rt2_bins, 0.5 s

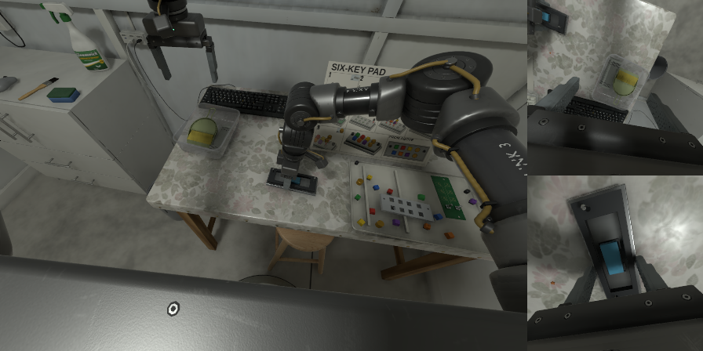R 507 -41 29, 0 1 -100, -99 17 0, 65. L 588 235 325, 0 0 -100, 0 100 0, 110. Base. Camera 121 7 602, 56 5 -83, 10 -100 0

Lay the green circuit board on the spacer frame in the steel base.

0 125 96 163 127 129 103 104 128 128 128 128 128 128 0 128 128 128
